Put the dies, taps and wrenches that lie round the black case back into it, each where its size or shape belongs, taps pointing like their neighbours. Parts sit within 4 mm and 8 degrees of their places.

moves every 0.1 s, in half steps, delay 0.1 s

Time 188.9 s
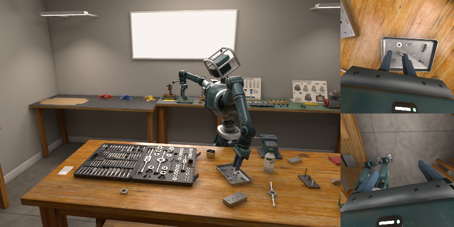C517 R523632809500600500493500600110e577603855 L585671547479598496485500599029e588563601

L546502469504464493500
L546500469504464493500
L546500469501464494500
L546500469501466494500e489524486
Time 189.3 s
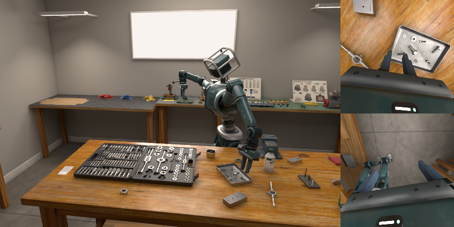C517 R523632809500600500493500600110e577603855 L594672541484599494461500592029e587566599

L548500470504464493500
L546500469505464494500
L546500469504464495500
L546500469504464495500
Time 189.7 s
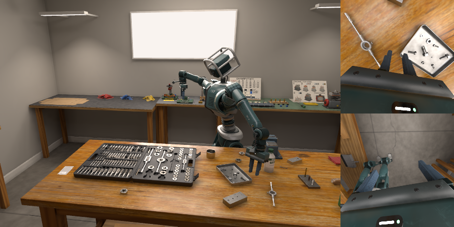C517 R523632809500600500493500600110e577603855 L605671535491599493438500578029e585572595

L546502469505464494500
L546502469505464494500
L544504470504466495500
L542506474504468497500
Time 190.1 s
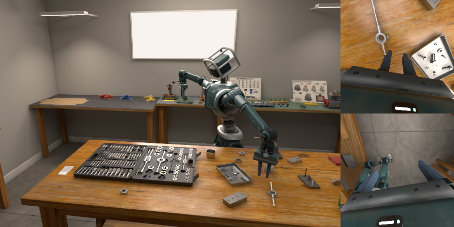C517 R523632809500600499493501600110e577603855 L615672528497600496419500558029e588581591

L538508477504470497500
L533508478505474498500
L528510480505478498500
L520516486503484499500
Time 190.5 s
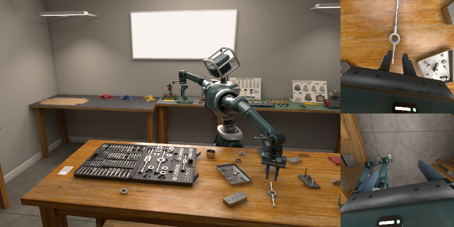C517 R523632809500600499493501600110e577603855 L623673523499600499408499540029e593591588

L516520490501488498500
L508520493501492498500
L504518497500494500500
L500510500500498500500
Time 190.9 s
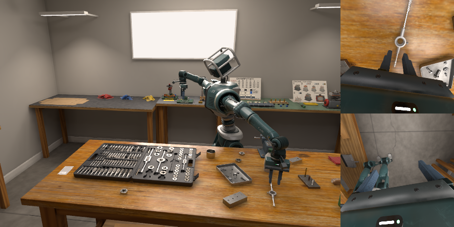C517 R523632809500600500493501600110e577603855 L626677521500600500405500532029e597599587

hold
L500500500
hold
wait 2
L498508504
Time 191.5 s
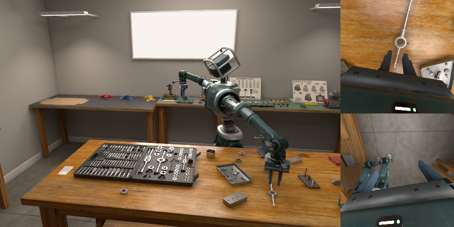C517 R523632809500600500493500600110e577603855 L626678521500600500405500531029e597599587

L496518507
L496522507500498500500
L496522507
L499520506
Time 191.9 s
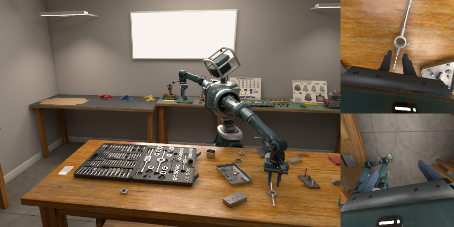C517 R523632809500600500493500600110e577603855 L625681522500600500405500531029e597599587

L499518502
L500518500
L500520500
L500520500
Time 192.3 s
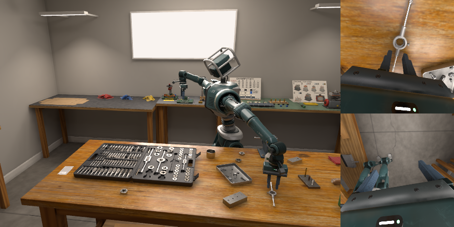C517 R523632809500600500493500600110e577603855 L625685523500600500405500531029e598601587

L501516498
L500510500
hold
hold
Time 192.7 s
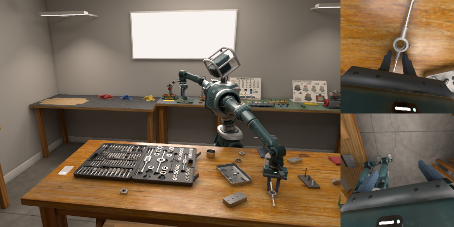C517 R523632809500600500493500600110e577603855 L625689523500600500405500531029e599603587

L500500500500500500471
L500500500
hold
hold
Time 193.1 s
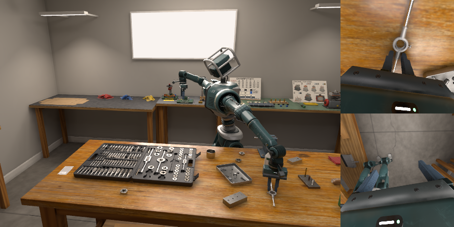C517 R523632809500600500493500600110e577603855 L625689523500600500405500531018e599603587

hold
hold
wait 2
L500488500
L500474500
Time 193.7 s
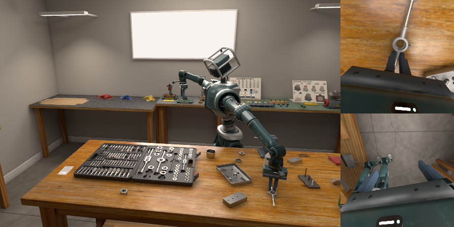C517 R523632809500600500493500600110e577603855 L625689523500600500405500531012e599603587

L501452498
L502434501
L500426500
L500432500
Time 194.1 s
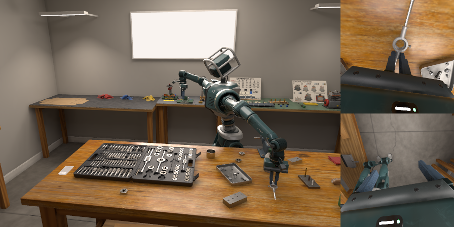C517 R523632809500600500493500600110e577603855 L625676523500600500405500531012e595595587

L500450500
L500468500e490490502
L500484500
hold
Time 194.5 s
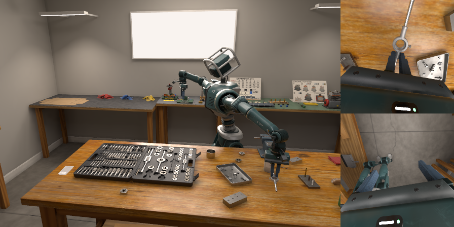C517 R523632809500600500493500600110e577603855 L625668523500600500405500530012e594592588

hold
hold
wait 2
B505496500
B513490500
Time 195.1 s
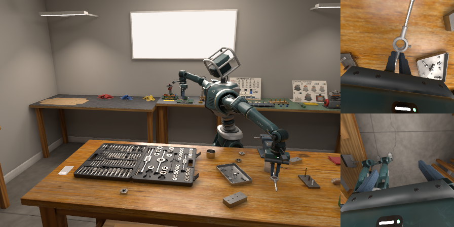C517 R523632809500600500493500600110e577603855 L625668523500600500405500530012e593592588

B522483500
B529476500
B536471500
B540469500
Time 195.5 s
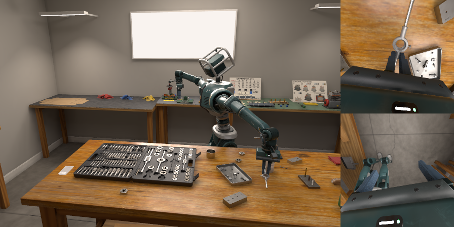C517 R512632817500600500493500600110e568603861 L614668531500600500405500530012e585592594

B542467500
B541467500
B539469500
B534473500
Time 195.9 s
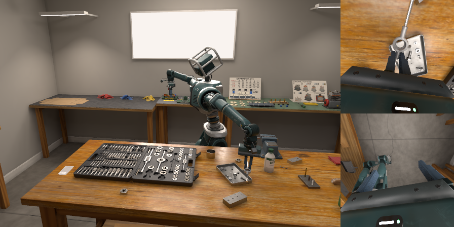C517 R493633830500600500493501600110e549603874 L595668544500600500405500530012e566592607

B528478500
B520484500
B512491500
hold
